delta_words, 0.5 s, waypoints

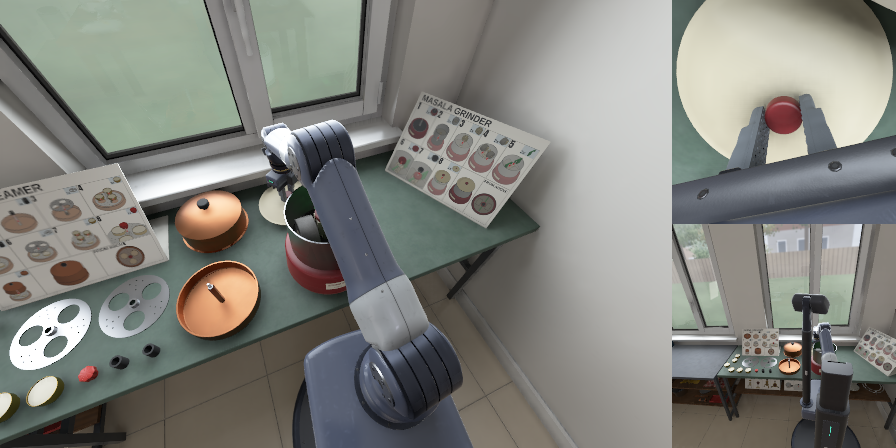R -164 662 630, -1 100 0, 51 1 86, 31. Base. Camera 719, 0 80 61, 100 0 0

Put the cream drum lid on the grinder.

R left 14 up 96 near 35 ccw 1 close 13 B500500500
